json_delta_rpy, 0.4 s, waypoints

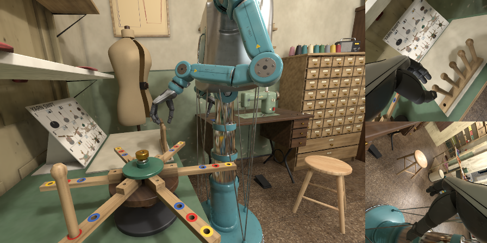R 2 -254 79, 3 28 -96, -100 -4 -4, 96, tips 15 -12 123, 21 106 124, 4 106 125. L 300 191 164, 0 0 -100, -100 4 0, 30, tips 15 -25 125, 23 -69 125, 7 -69 125. Base. Camera 204 900 329, 2 -97 -24, -100 -1 -5

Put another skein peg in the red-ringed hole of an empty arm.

{"right": {"thumb": {"thumb_x": -0.1, "thumb_y": 0.0, "thumb_z": 0.0}}, "left": {"position": {"x": 1.1, "y": -1.2, "z": -47.0}, "grip": 0.27, "thumb": {"thumb_x": 0.0, "thumb_y": -4.0, "thumb_z": 0.0}, "index": {"index_x": 0.0, "index_y": 2.0, "index_z": 0.0}, "middle": {"middle_x": 0.0, "middle_y": 2.0, "middle_z": 0.0}}}
